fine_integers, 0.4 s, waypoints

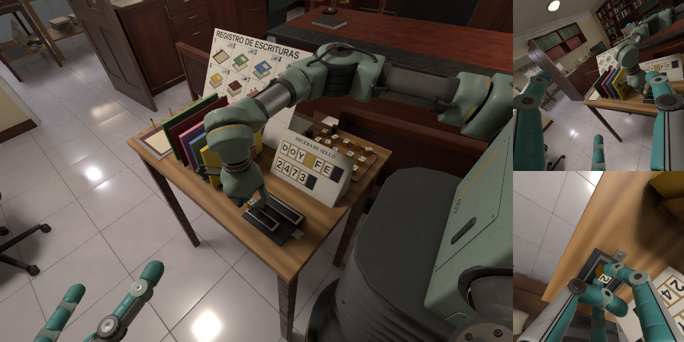R 473 96 908, 0 -6 -100, -8 -99 6, 24, tips 0 28 102, 13 9 147, -14 7 148. L 434 390 1175, 54 -84 -7, -84 -54 -3, 142, tips 0 82 147, 71 -41 147, -71 -41 147. Camera 211 345 1411, 46 -51 -73, -80 -60 -8
47321,9561,90836,30761,-1233,12,2398,0,2818,10177,1347,878,14739,-1390,731,14776,43352,38991,117457,16793,-9469,15918,14210,0,8201,14657,7110,-4103,14653,-7109,-4104,14653

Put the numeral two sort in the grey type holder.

47217,9489,89541,31167,-304,183,878,0,2785,10249,451,730,14392,-498,673,14444,43346,38971,117466,16797,-9482,15918,14210,0,8202,14656,7111,-4104,14652,-7111,-4104,14652
